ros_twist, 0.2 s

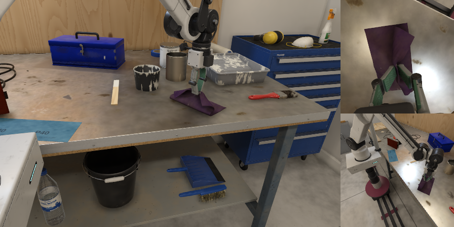R 651 409 940, -1 0 -100, -85 -52 1, 5. Base. Camera 322 -373 1290, 25 85 -47, 96 -26 3

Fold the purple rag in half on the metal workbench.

twist: {linear: {x: 0.062, y: 0.037, z: -0.090}, angular: {x: 0.00, y: 0.00, z: 0.00}}
gripper: {position: 0.000}
cmd_vel: {linear: {x: 0.000, y: 0.000}, angular: {z: 0.00}}
